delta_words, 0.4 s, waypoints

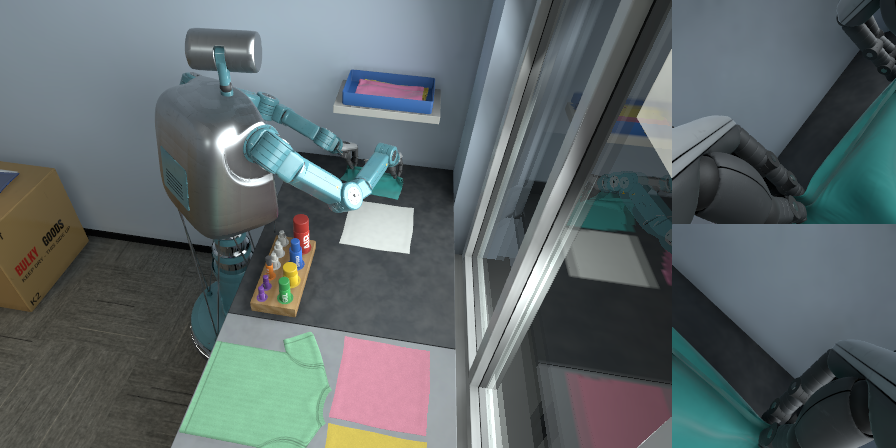R 264 1134 1530, 20 98 8, 38 -15 91, 0, tips 16 37 125, 22 50 125, 3 46 124. L 93 1135 1587, 20 98 3, -60 15 -78, 0, tips 14 -40 125, 22 -52 126, 5 -51 126. Base. Camera 1193, 1 68 73, 100 -2 0

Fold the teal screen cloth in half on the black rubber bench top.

R right 14 down 23 away 24 tipnear 1 tipleft 1t502530486i496480490m502493496 L right 13 down 23 away 26 tipnear 1 cw 1 tipleft 1t504469485i497521490m500510494 B500500500
